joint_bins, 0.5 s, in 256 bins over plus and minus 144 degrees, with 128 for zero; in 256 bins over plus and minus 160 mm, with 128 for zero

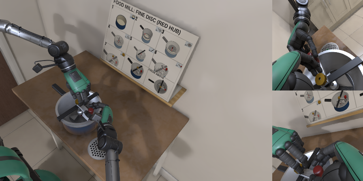R joints 38 73 -52 126 105 -16 34, 427 -70 151, -14 90 -42, 99 16 0, 16, tips 15 30 124, 24 61 125, 7 61 125, -10 41 65, -21 39 59. L joints 110 40 -105 108 118 -49 -35, 425 3 153, 0 1 -100, 4 100 1, 32, tips 15 -23 124, 24 -70 125, 6 -70 125, -10 -41 66, -22 -39 60. Torso joints 237. Base. Camera 152 -478 804, 55 39 -74, 65 -75 10

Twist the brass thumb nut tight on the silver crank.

128 128 128 128 128 128 128 38 128 128 128 128 128 128 128 128 128 128 128 128 128 128 128 141 126 116 140 96 135 191 83 128 128 128 128 128 128 128 128 128 128 128 128 128 128 128 128 128 128 128
